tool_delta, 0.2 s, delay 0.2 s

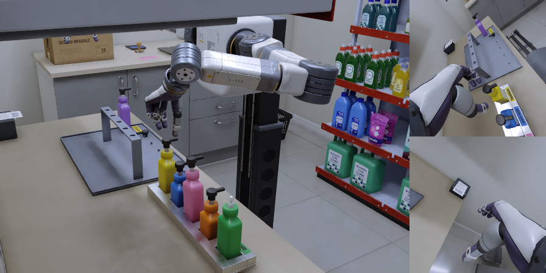R -498 315 1734, 0 100 0, -90 0 -43, 96, tips 15 -12 123, 21 106 124, 4 106 125, -13 107 122, -28 104 102. L -90 416 1036, 0 100 0, 60 0 -80, 48, tips 15 -15 124, 24 -78 125, 6 -78 125, -10 -40 63, -22 -40 56. Base. Camera 640, 1 39 92, 100 -1 0

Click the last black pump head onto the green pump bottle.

R500500500500500500500t500500500 L522398519500500504500t500500500i500500500m500499500r500500503l501500503 B500500500
